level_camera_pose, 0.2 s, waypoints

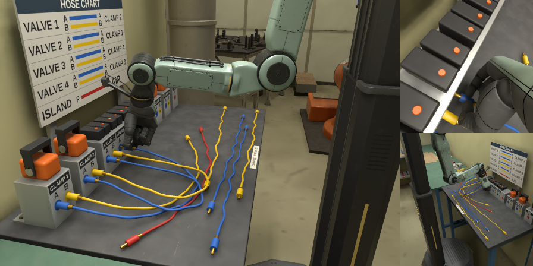R -213 417 851, -30 88 -36, 18 42 89, 0, tips 21 45 127, 24 71 130, 8 53 76, -14 51 68. Base. Camera 462, 0 39 92, 100 0 0
R447604463470588464518542589000t500500500i500500500m500500500r500500500 B500500500

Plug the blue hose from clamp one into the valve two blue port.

R449604462470588464518542589000t505519488i505478486
